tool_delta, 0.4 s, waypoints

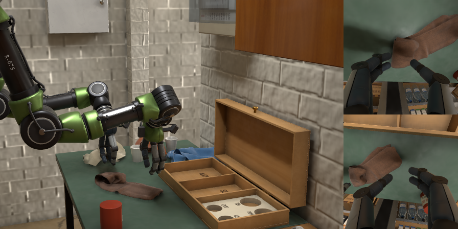R -64 468 1319, -5 100 7, 51 9 -86, 34, tips 0 -26 145, 12 25 147, -12 25 147. L -214 503 1487, 7 99 -14, 45 -16 -88, 40, tips 0 29 146, 12 -28 147, -12 -29 147. Base. Camera 586, 0 23 97, 100 0 0

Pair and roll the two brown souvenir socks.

R500500500500500500499t500500500i500500500m500500500 L500498499498500500500t500500500i500500500 B500500500
